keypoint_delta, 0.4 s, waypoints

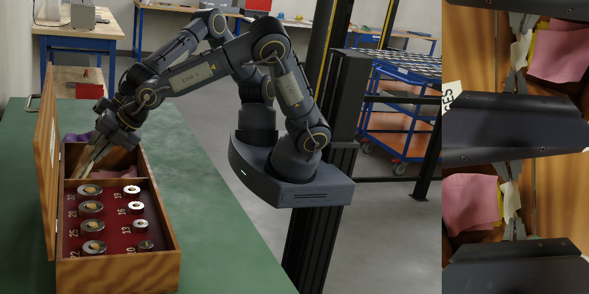R -293 494 1176, -50 81 -31, -78 -58 -23, 3. L -266 494 1087, -59 81 -3, 78 58 24, 4. Base. Camera 616, 5 37 93, 99 -12 0

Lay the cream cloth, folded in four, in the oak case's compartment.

R516505505504503502497498500 L516505504505503502498498500 B500500500
